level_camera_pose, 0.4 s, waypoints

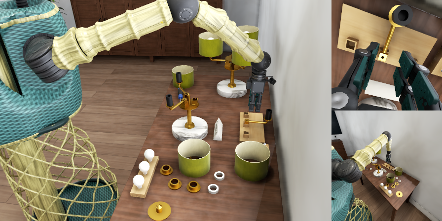R 366 803 1263, -4 100 0, -17 -1 -99, 36. Base. Camera 937, -4 53 84, 100 7 0
R591701566496600500483499401036 B500500500

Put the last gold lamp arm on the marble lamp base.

R596722565497600501479500402036
